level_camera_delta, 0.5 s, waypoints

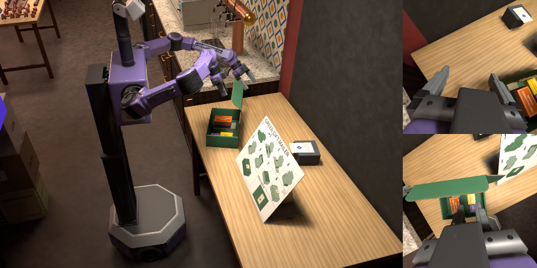R 92 959 1542, 39 92 -2, -10 2 -100, 27. L 264 1099 1851, 59 71 -39, -55 0 -84, 94. Base. Camera 1279, -2 62 78, 100 3 0

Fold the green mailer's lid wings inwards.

R500526380501483483522 L500500500500500500500 B500500501
